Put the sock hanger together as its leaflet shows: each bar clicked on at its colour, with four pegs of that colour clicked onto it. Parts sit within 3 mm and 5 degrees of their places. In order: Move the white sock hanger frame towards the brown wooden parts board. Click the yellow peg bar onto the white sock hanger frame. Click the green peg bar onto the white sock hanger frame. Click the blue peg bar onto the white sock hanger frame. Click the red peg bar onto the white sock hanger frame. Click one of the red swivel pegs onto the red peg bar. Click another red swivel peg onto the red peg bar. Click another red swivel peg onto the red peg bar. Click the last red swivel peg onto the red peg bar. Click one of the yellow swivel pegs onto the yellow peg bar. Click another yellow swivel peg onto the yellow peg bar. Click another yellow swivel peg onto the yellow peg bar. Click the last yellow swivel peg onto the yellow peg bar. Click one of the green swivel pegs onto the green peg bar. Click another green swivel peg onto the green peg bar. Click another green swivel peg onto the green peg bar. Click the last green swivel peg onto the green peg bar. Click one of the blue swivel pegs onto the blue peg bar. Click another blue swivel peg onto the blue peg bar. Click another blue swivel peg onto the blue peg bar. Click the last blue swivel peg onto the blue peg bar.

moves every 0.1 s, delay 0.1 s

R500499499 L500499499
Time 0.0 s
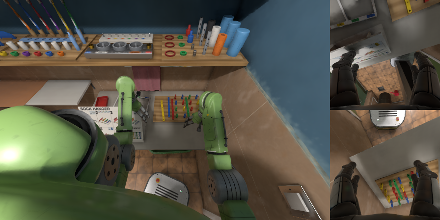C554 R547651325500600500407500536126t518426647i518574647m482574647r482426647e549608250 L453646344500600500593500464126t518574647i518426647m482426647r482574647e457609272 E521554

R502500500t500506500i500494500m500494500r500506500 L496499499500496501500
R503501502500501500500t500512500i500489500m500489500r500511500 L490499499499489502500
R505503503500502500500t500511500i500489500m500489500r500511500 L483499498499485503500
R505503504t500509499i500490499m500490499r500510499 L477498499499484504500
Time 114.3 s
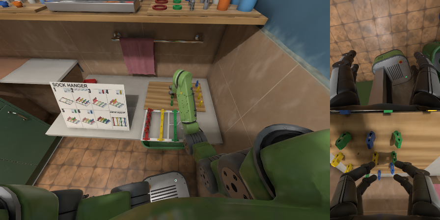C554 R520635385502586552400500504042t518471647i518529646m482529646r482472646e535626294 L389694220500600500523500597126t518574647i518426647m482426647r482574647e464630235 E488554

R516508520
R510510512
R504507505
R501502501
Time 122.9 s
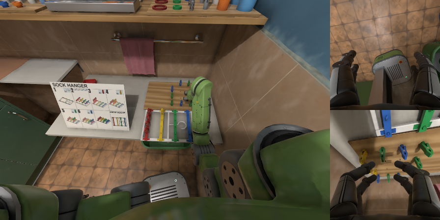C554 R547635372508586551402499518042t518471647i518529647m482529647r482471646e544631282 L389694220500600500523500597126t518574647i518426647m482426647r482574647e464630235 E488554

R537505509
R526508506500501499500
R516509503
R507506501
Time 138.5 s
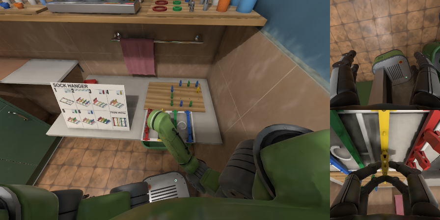C554 R493645333500586551400499503011t518487645i518514646m482505642r482495642e538637259 L389695220500600500523500597126t518574647i518426647m482426647r482574647e464631235 E488554

R501513499
R501515499
R501514500
R501510500
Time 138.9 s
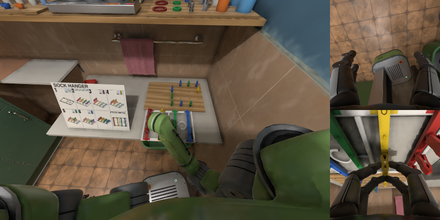C554 R493648334500585552400498503011t518488645i518514646m482505642r482495642e539638258 L389695220500600501523499597126t518574647i518426647m482426647r482574647e464631235 E488554

R501502500
R500495501
R500494501i500463477m500474483r500526483
hold
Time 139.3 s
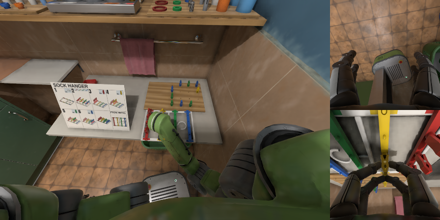C554 R493647333500586551400498503011t518487645i518514646m482505642r482495642e538638258 L389695220500600500523500597126t518574647i518426647m482426647r482574647e464631235 E488554

hold
hold
hold
hold
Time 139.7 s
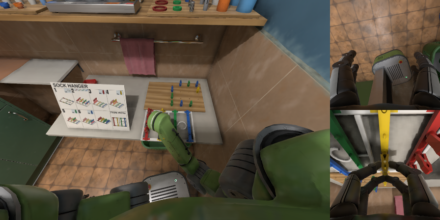C554 R493646333500586551400499503011t518487645i518514646m482505642r482495642e538638258 L389695220500600500523500597126t518574647i518426647m482426647r482574647e464631235 E488554

R501500499t500520490i500471485m500480489r500520489
R501501499t500507497i500489496m500493497r500507497
Rt500499500i500501500m500501500r500499500
R501496499t500499500
R500486499t500499500i500501500m500501500r500499500
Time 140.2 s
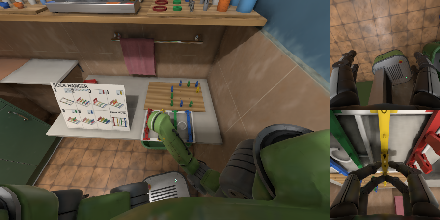C554 R493647333500586551400499503013t519486646i518515646m482506643r482494643e539638258 L389695220500600500523500597126t518574647i518426647m482426647r482574647e464631235 E488554

R502478501t500498500i500501500m500501500r500499500
R511477511t500494500i500505500m500507501r500493501
R521481522t500488500i500511500m500516502r500484502
R529487531t500489501i500511500m500518503r500482503
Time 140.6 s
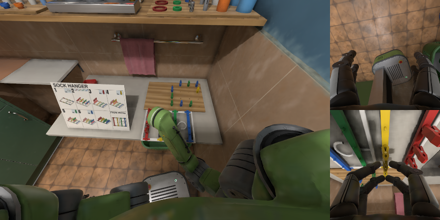C554 R495639335500586551400498502019t519483646i518517646m482509643r482491643e536635261 L389695220500600500523500597126t518574647i518426647m482426647r482574647e464631235 E488554

R534494536m500514502r500486502
R536498539t500497500i500504500
R537499540m500504501r500496501
R537499540
